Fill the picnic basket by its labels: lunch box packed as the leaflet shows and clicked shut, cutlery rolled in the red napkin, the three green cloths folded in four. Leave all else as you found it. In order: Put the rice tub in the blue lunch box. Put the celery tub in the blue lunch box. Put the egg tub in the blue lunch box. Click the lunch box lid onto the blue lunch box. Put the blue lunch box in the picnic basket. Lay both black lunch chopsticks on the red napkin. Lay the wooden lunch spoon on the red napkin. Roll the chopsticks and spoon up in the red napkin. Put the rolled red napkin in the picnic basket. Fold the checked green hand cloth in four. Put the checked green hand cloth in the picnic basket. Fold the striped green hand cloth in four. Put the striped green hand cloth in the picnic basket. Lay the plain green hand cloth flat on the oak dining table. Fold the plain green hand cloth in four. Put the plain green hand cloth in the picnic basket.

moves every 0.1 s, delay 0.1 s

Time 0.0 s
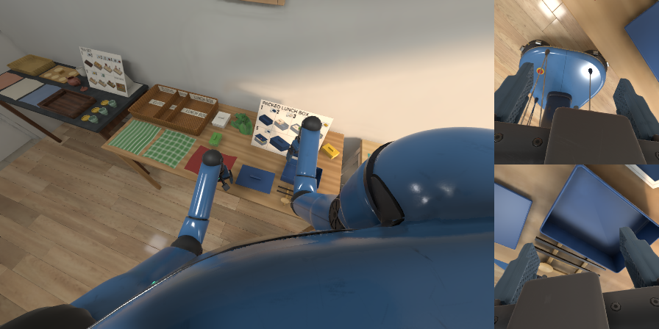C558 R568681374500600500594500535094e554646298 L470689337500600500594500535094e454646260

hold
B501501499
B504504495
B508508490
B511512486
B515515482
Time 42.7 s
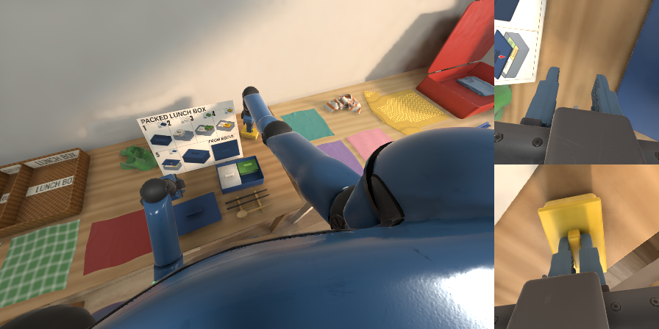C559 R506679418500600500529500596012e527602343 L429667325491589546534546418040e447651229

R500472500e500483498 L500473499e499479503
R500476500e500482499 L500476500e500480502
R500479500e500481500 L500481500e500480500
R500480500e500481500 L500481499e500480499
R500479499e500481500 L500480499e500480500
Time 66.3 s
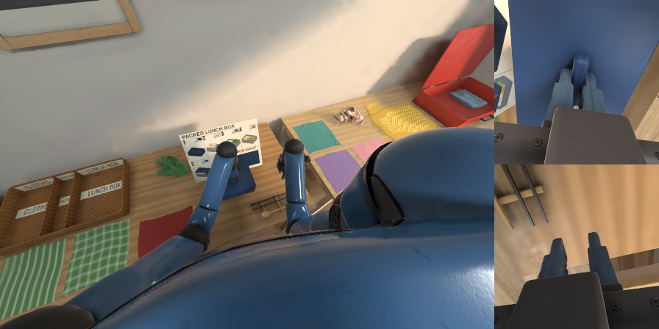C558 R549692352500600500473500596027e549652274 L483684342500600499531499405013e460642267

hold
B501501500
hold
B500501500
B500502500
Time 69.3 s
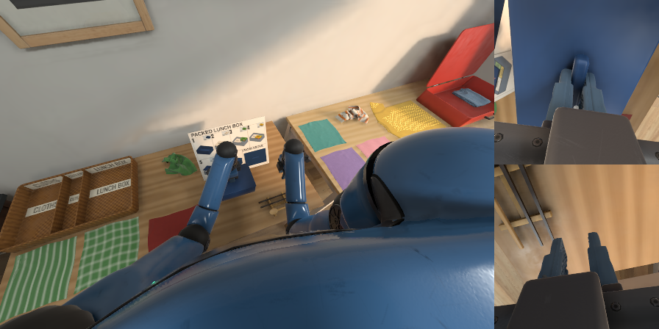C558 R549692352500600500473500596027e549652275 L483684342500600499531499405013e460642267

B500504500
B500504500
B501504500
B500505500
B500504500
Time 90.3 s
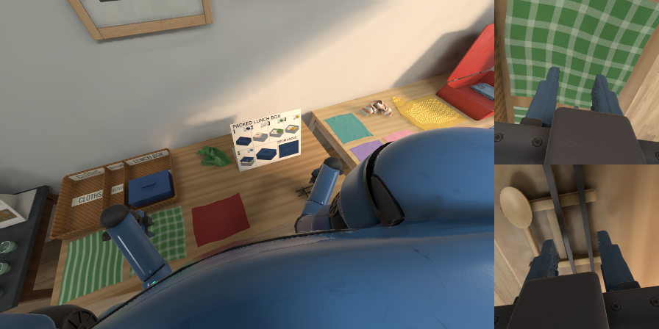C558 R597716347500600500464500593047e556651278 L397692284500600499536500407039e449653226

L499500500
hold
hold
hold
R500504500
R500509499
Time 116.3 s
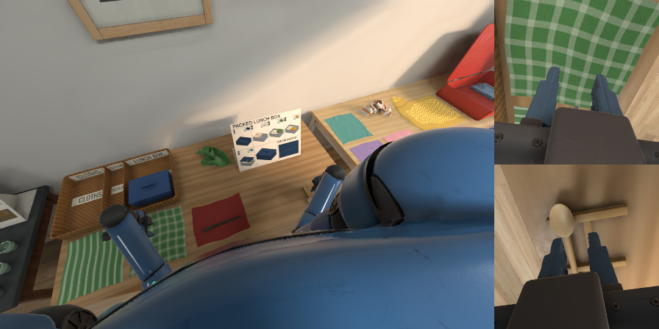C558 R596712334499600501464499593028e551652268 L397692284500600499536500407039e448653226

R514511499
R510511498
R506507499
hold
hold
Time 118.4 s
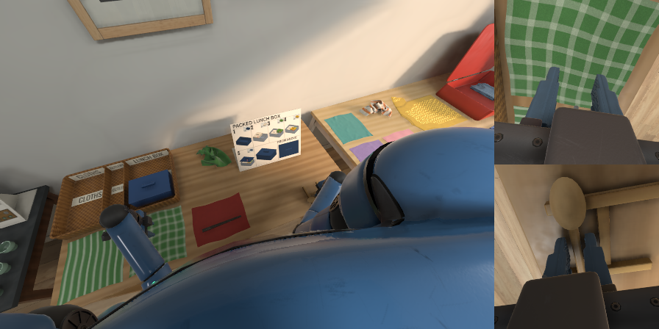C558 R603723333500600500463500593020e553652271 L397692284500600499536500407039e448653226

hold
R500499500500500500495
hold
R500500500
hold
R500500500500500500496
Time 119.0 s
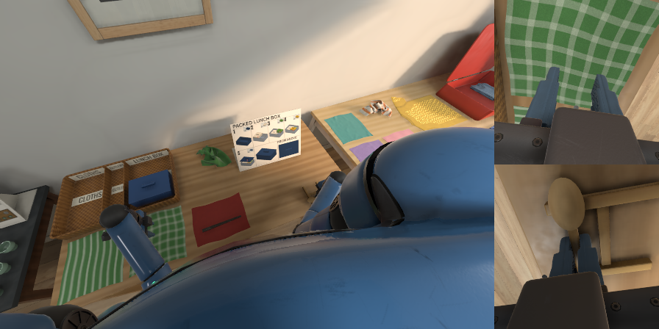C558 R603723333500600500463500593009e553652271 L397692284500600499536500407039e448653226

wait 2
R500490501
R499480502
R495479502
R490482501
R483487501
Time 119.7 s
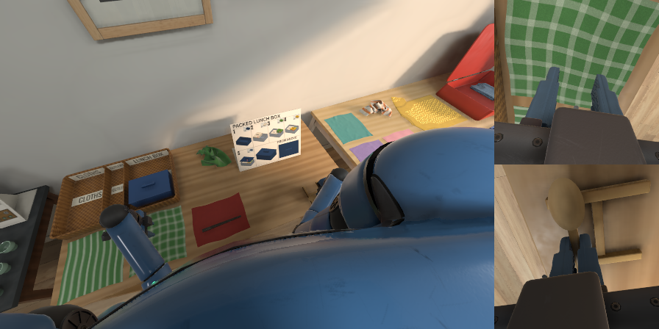C558 R602717334500600500463500593009e553652271 L397692284500600499536500407039e448653226

R475491501
R467493501
R461495501
R458496501
R457495501
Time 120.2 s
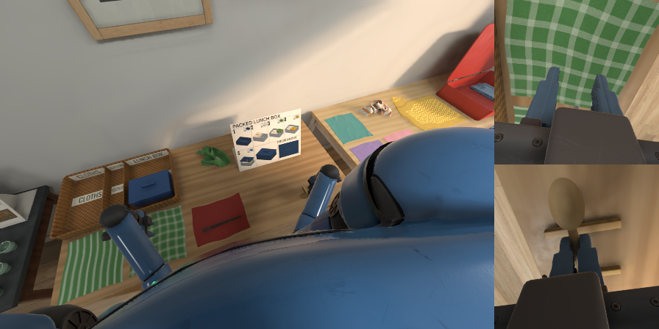C558 R586711335500600500463500593009e548653264 L397692284500600499536500407039e448653226

R457495500
R457496501
R458496501
R459496501
R460497499
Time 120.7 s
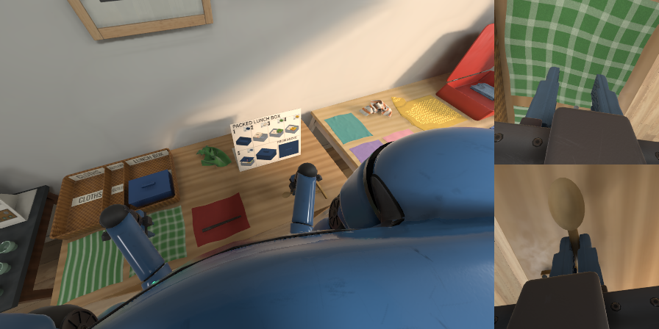C558 R563709335501600500463500593009e547652256 L397692284500600499536500407039e448653226

R461497496
R461498492
R459500488
R458501485
R457502483
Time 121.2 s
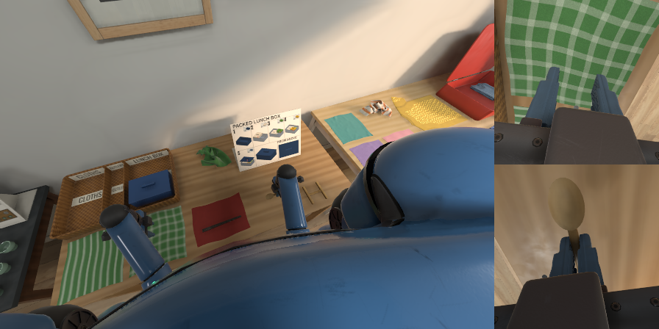C558 R538708331501600500463500593009e551651251 L397692284500600499536500407039e448653226

R457502482
R457501482
R457501482
R457502482
R457502482
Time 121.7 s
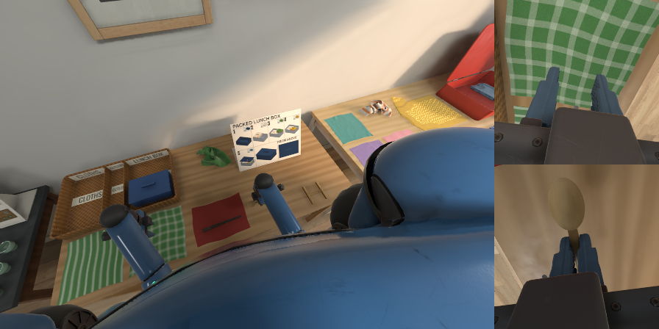C558 R517708321501600501463500593009e556651252 L397692284500600499536500407039e448653226

R457501482
R457501482
R457502483
R458503483
R461503483
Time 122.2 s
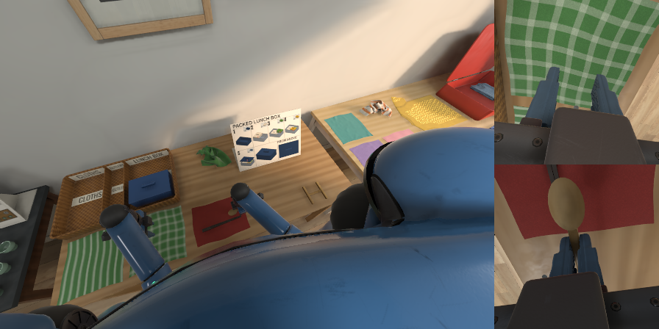C558 R491710310501600501463500593009e553652261 L397692284500600499536500407039e448653226

R466505484
R470507485
R473508485500501501500
R476508486
R480508487
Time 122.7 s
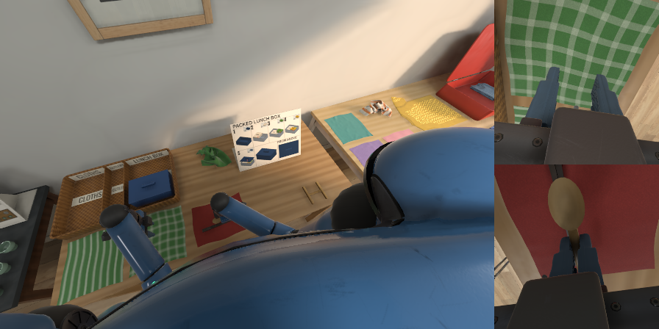C558 R474713301500600501464499593009e545652266 L397692284500600499536500407039e448653226

R483509489
R487509493
R493509495
R497509498
R499508500
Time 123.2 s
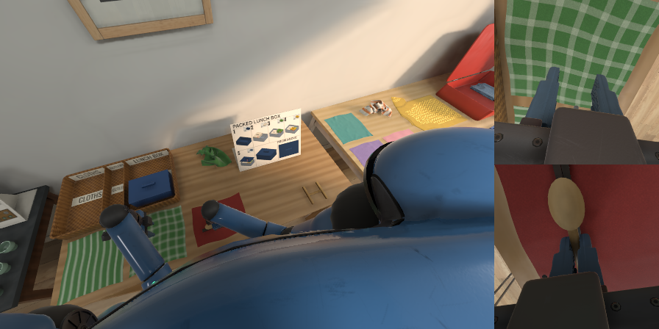C558 R467719297500600501464499593009e541652268 L397692284500600499536500407039e448653226

R500504500
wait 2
R500500500
hold
R500501500
R500503500
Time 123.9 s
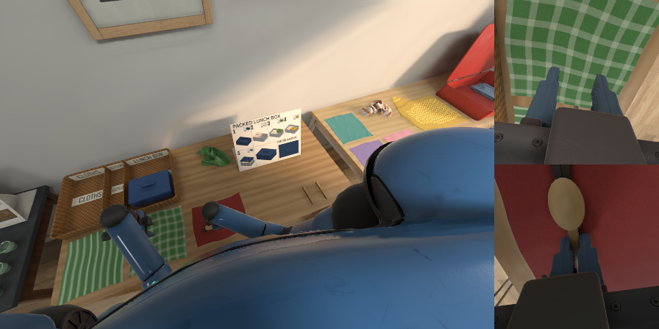C558 R467720297500600501464499593009e541652268 L397692284500600499536500407039e448653226

R500504500
R500503500
R500503500
R500503499
hold
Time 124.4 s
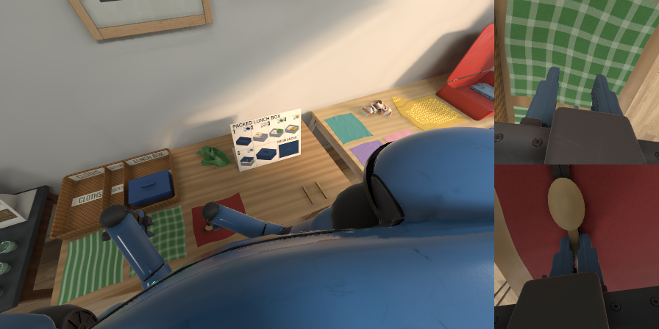C558 R467722297500600501464499593009e541652268 L397692284500600499536500407039e448653226

hold
hold
R500500500500500500523
hold
hold
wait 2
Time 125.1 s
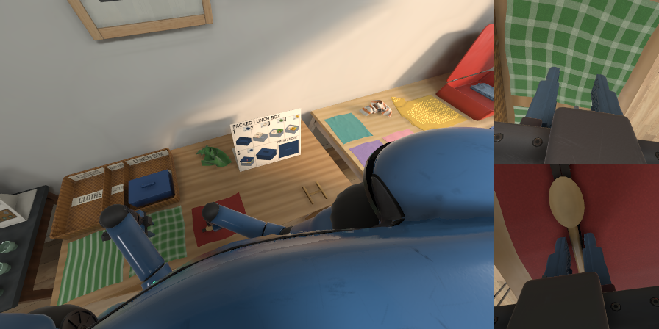C558 R467723296500600501464499593032e541652268 L397692284500600499536500407039e448653226

hold
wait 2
R501493500 L503501500500500500493
R501486500 L507503499
R503485500 L513505498
R507487499 L519507497
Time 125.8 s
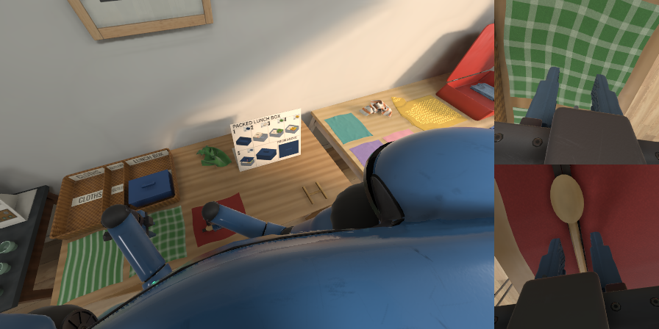C558 R467719296499600501464499593032e542652267 L399693284500600499536499407039e450652224

R513491498 L525510497
R520495498 L530512496
R526498498 L534513496
R530501497 L535514496
R532501496 L536515496501500499500
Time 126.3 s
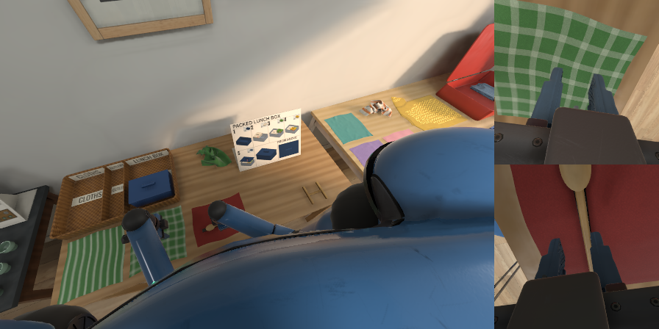C558 R477715296499600501464499593032e553652263 L415700282499600499536499407032e455651212

R531501497 L536515496
R527503497 L536515495
R523504497 L535515496
R516506498 L533514496
R510509499 L532513496
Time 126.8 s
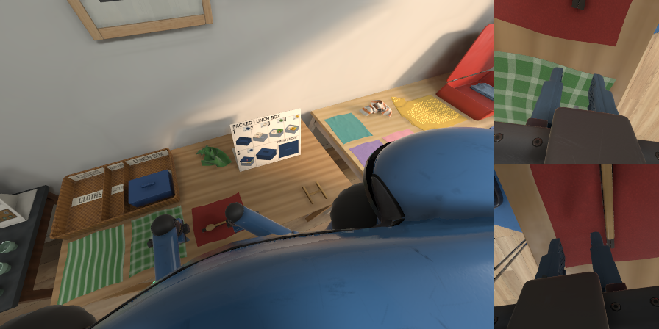C558 R491717294499600501464499593032e563651258 L432707280500600500536500407032e454649203

R505510500 L528513497
R502511500 L523513498
R501507500 L517514499
L513516499
L509517500
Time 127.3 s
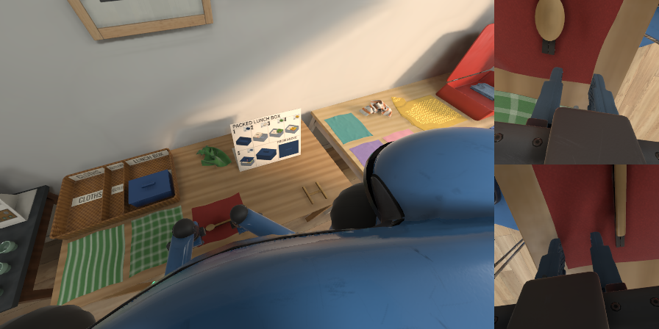C558 R494722294500600501464499593032e564651256 L447715278500600500536500407032e448648199

L506515500
L504509500
hold
L500500500
hold
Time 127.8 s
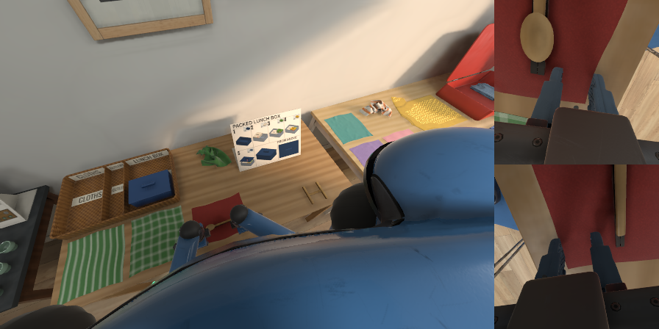C558 R494722294500600501464499593032e564651256 L450721278500600500536500407032e446648199

hold
R500502500 L500502500
R500504500 L500504500
R500505500499500500500 L500505500
R500506500 L500506500
R500506500 L500505500
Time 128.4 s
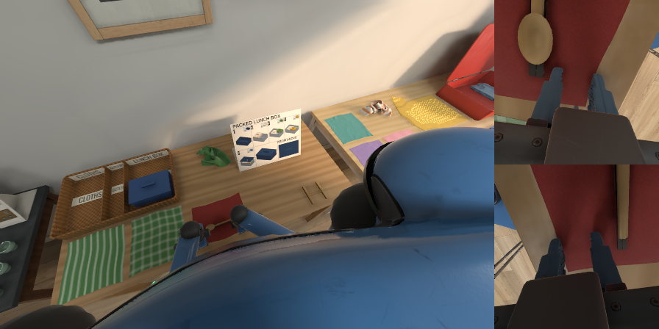C558 R494723294500600500464500593032e564651256 L450723278500600500536500407032e446648200

R500504499 L500504500
R500502499
L500501500
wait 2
R500502500500500500490 L500501500500500500490
R500502500500500500490 L500501500500500500490
R500502500500500500490 L500501500500500500490
hold
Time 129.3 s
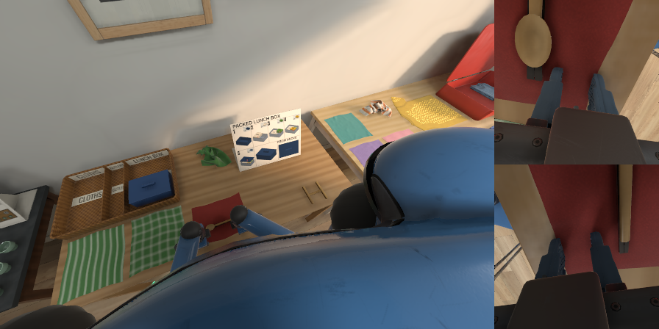C558 R494725294500600500464500593032e563651257 L450725278500600500536500407032e446649200

hold
R501502500500500500503
L500501500500500500503
hold
R501502500500500500490 L500501500500500500495
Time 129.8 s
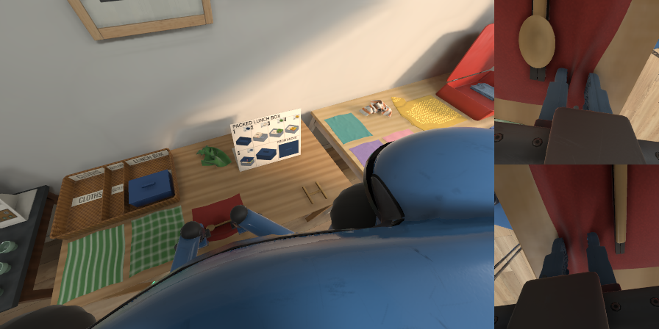C558 R494725294500600500464500593025e564651257 L450725278500600500536500407023e446649200

R501502500500500500490
R501502499500500499490 L500501500500500500490
hold
R501502500500500500500 L500501500500500500504
R500502500500500500503
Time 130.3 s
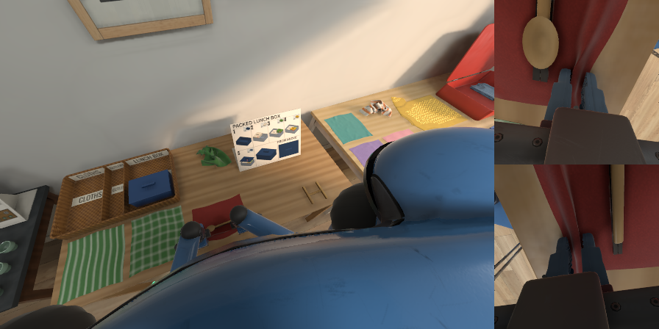C558 R494725294500600500464500593016e563651257 L450725278500600500536500407016e446649200

hold
hold
R501502500500500500491 L500501500500500500490
R501502500500500500491 L500501500500500500490
R501502500500500500491 L500501500500500500490
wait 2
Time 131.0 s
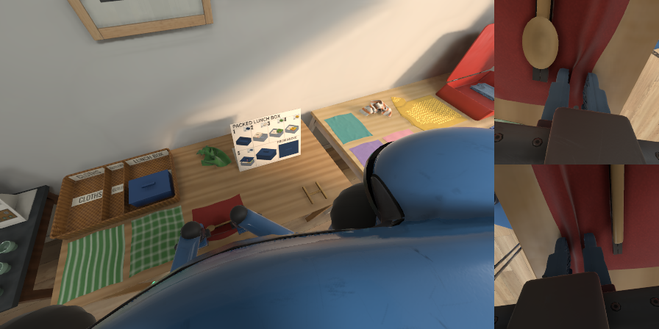C558 R494725294500600500464500593011e563651257 L450725278500600500536500407013e446649200

R501502500500500500503 L500501500500500500503
R501502500500500500497 L500501500500500500497
L500501500500500500494
L500501500500500500494
hold
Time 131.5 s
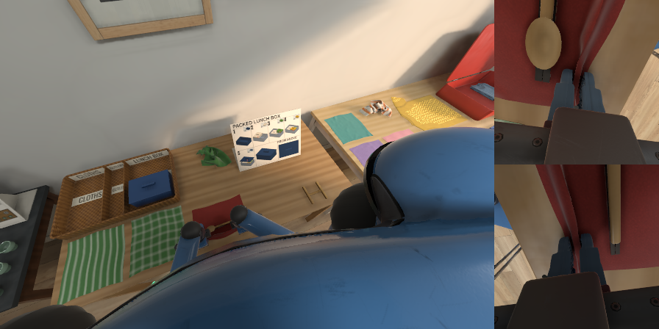C558 R494725294500600500464500593008e564651257 L450725278500600500537500407007e446649200

hold
hold
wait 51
R500497501498500499500 L499497500498500500500
R499492503497500499500 L499492501497500499500
R498490505497500499500 L499489503497500498500
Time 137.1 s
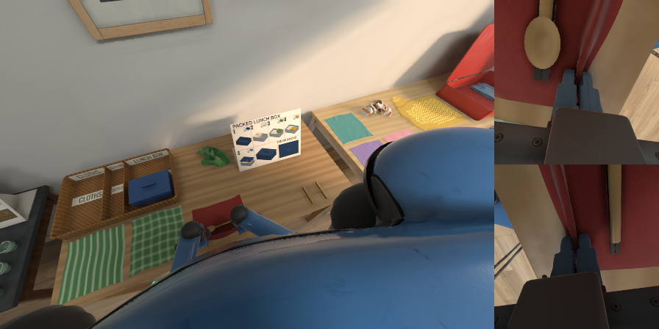C558 R494724294500600498464502593008e562651257 L450724278500600498536498407007e447649201

R499490504497500498500 L499490503497500499500
R498492504496500498500 L498492504496500499500
R498493506494500498500 L498493505494500498500
R498494507494500497500 L498494507493500497500
R497494507494500497500 L497495507493500497500
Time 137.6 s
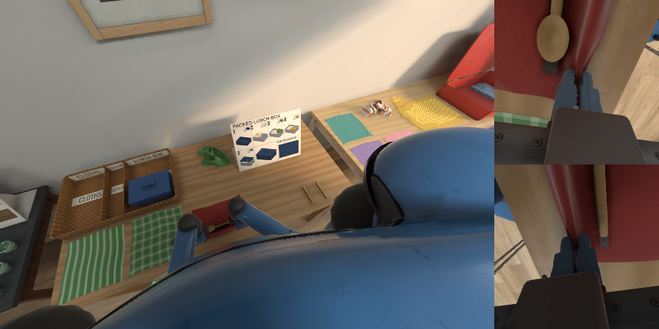C558 R493719297504599490464511593007e556652260 L449719281504599490536489407007e448651208

R497495507493500497500 L497495507493500498500
R497496508494500497500 L497495507494500498500
R497498508494500498500 L497497508494500498500
R497499508493500498500 L497499508493500498500
R497500509493500497500 L497500509493500497500
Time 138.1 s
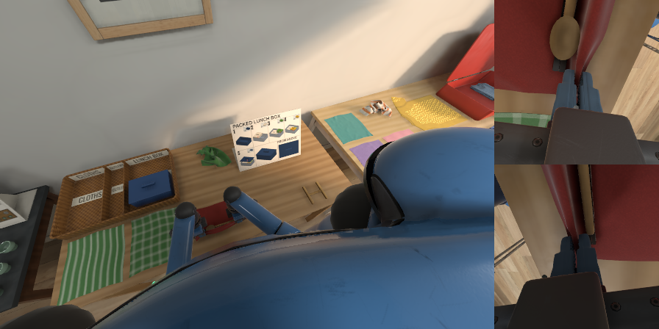C558 R492717301509597477465524590007e548653265 L447717285509597478535476410007e448652220

R496501509493500497500 L497501509493500497500
R496501509493500497500 L496501509493500497500
R497500508494500497500 L496501509493500498500
R498500505 L498500505496500499500
R499500502499500500500
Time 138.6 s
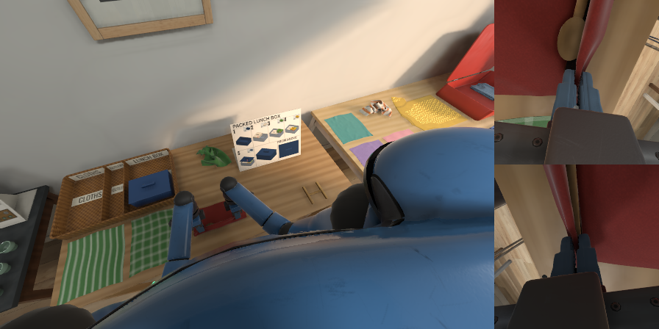C558 R490717305514593466466537587007e541652272 L445717289513593466534463413007e447652230

hold
hold
hold
hold
hold
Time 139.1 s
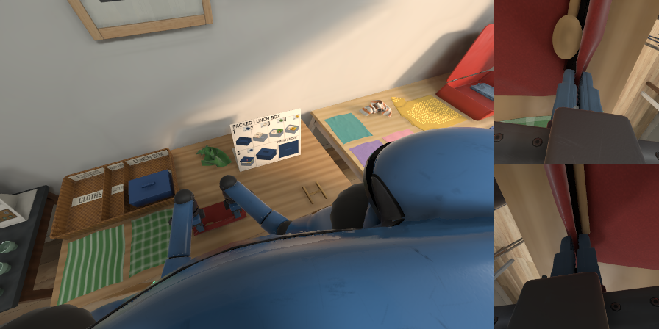C558 R490717306514593465466538586007e540652273 L445717290513593465534463414007e447652231

R500501503 L499501503
R499502505 L497502506
R498503508 L496503508
R498504509 L496504509
R498503509 L496503508
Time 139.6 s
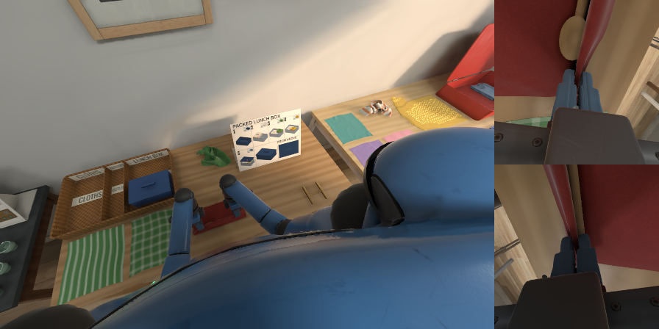C558 R489719309513593465466538586007e538651275 L444718292514593465534463414007e446652235

R498502507 L496502506
R499501503 L498501503
hold
hold
hold
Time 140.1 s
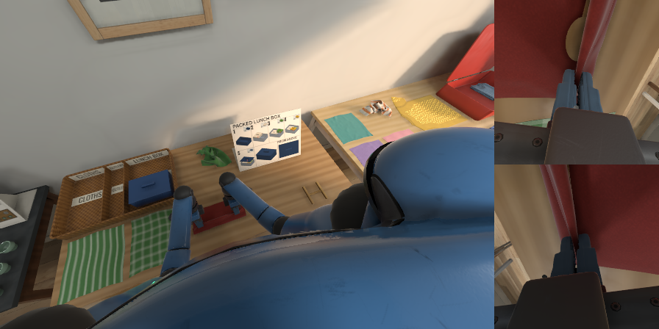C558 R488719311513593465466538586007e537651276 L443719295514593465534463414007e446652237

L499500500
hold
hold
hold
R500500502501500500504 L500500501501500500504
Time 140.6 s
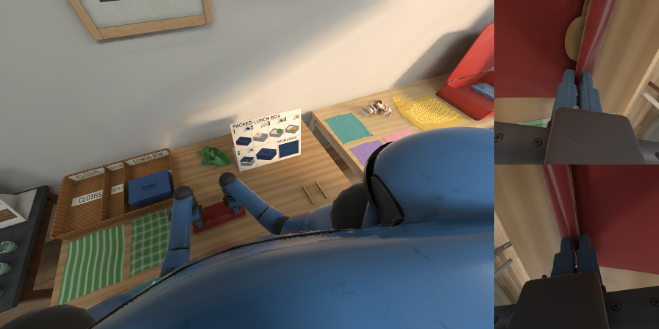C558 R488719311513593465466538586007e537651276 L443719295514593465534463414007e446652237

R499500503501500500508 L499500502501500500508
R499500503501500500500 L498500503501500501500
R499500503501500501515 L498500504501500501515
R499500503502500501500 L499500503502500501500
R499501504502500501500 L499501503503500501500
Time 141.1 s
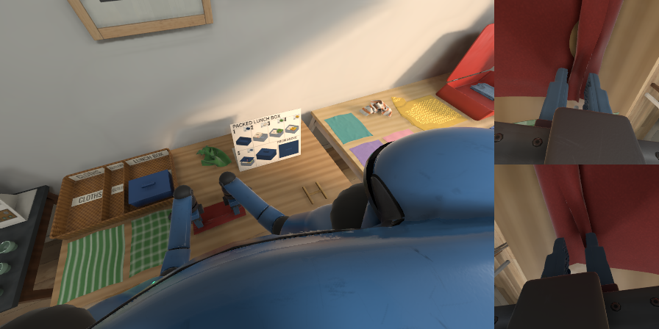C558 R488720312512594467466535587022e537651276 L442719296513594468534465413022e446652237

R497501506505500502500 L498501506505501502500
R496502510509500503500 L496502510508500503500
R496502511511500504500 L496502511510500504500
R496502511511500504503 L496502511511500504503
R496502512510500504500 L495502512510500504500
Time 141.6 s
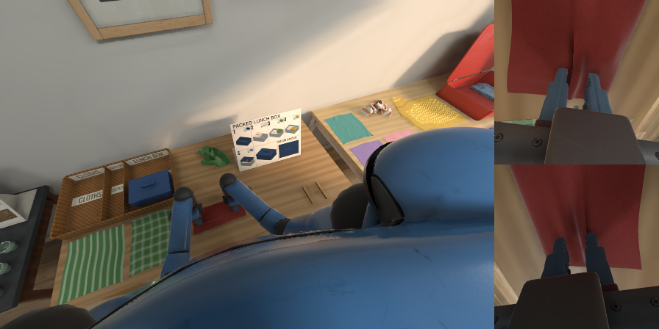C558 R486721318507598482464519592022e539652274 L440720301507598483536481408022e447652233

R495501513509500503500 L495502513509500503500
R495501513508500503500 L495501513509500503500
R495500513508500503500 L495500513508500503504
R495495512506500502500 L495495512506500502500
R496490510503500502503 L496490511503500502500
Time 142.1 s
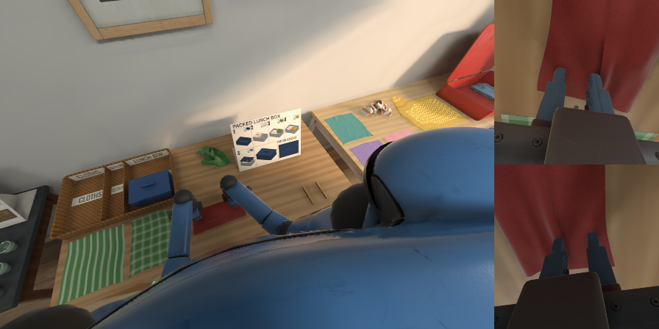C558 R483721324502600496464504593025e540652272 L438721308502600496536496407026e447652231

R496488510502500501500 L496488510502500501500
R496489510502500501500 L497489509502500501500
R498494506 L498493506501500501503
R500498502
hold
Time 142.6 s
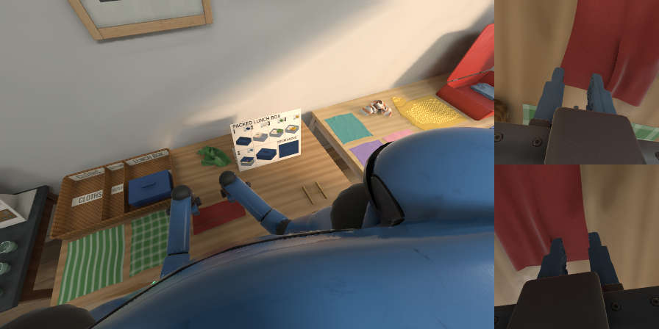C558 R482716329500600499464500593028e539652274 L436716312500600500536500407029e447652233

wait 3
R499500500
hold
hold
R500499499
hold
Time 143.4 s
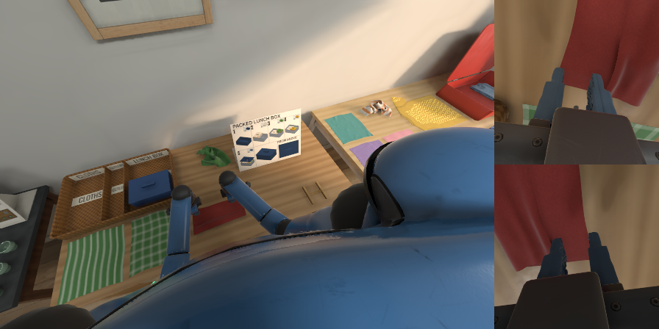C558 R481716329500600499464500593028e539652274 L436716312500600500536500407029e447652233

hold
R500504500 L500503500
R500507499 L500507500
R501510499 L500510500
R501512498 L500511500
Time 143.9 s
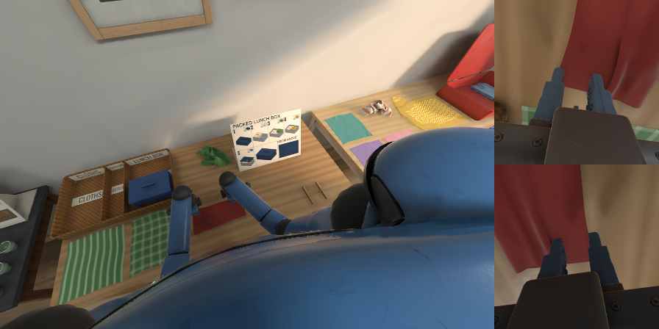C558 R481718328500600499464500593028e539652274 L436718312500600500536500407029e447652233

R501512498 L500512500
R501511498 L500511500
R500510499 L500510500
R500508499 L500508500
hold
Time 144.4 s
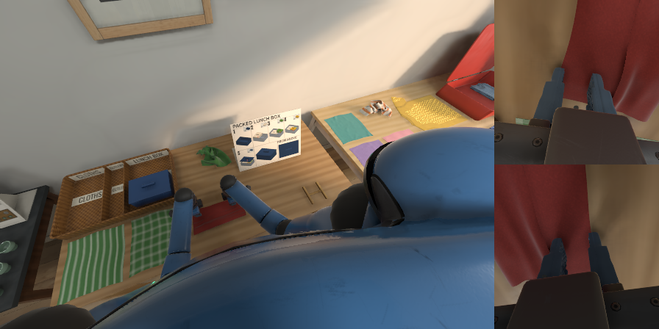C558 R482724327500600499464501593028e539652274 L436724312500600500536500407029e447652234

L500501500
hold
hold
hold
R500502500500500500490 L500501500500500499490
R500502500500500500490 L500501500500500499490
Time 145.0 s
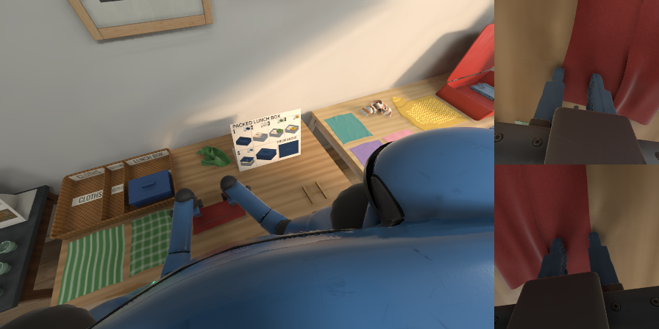C558 R481725328500600500464500593028e539652274 L436725313500600500536500407029e446652234

R501502499500500499490 L500501500500500500490
hold
R501502500499500500503
hold
R501502499500500500500
